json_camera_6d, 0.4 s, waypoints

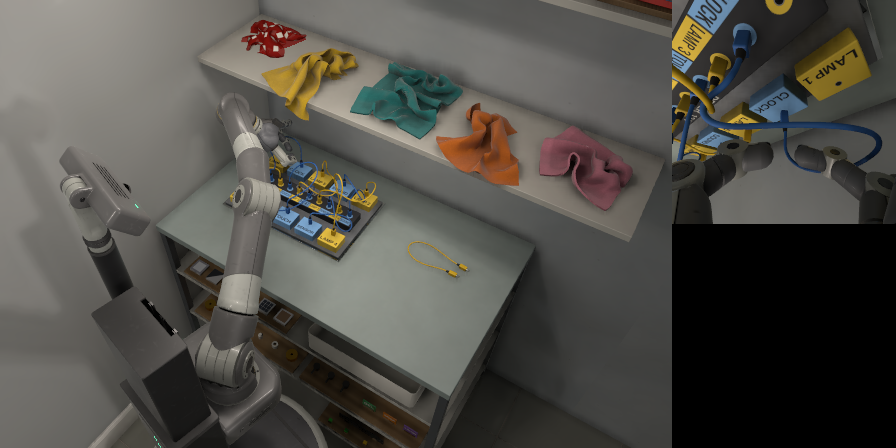R -147 -232 1919, 57 37 73, -26 -76 59, 20, tips 0 -23 158, 30 125 157, 0 20 160, -30 121 160. Base. Camera 1381, 0 -67 -74
{"arm": {"position": [-0.147, -0.232, 1.919], "rotation": [-0.777, 0.529, 0.342, -0.261, -0.765, 0.589], "gripper": 0.020, "thumb": [0.000, -0.023, 0.158], "index": [0.030, 0.125, 0.157], "middle": [0.000, 0.020, 0.160], "ring": [-0.030, 0.121, 0.160]}, "base": [0.000, 0.000, 0.000]}

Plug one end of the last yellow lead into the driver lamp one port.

{"arm": {"position": [-0.175, -0.242, 1.873], "rotation": [-0.698, 0.625, 0.349, -0.376, -0.735, 0.564], "gripper": 0.020, "thumb": [0.000, -0.022, 0.158], "index": [0.030, 0.125, 0.157], "middle": [0.000, 0.021, 0.160], "ring": [-0.030, 0.124, 0.158]}, "base": [0.000, 0.000, 0.000]}
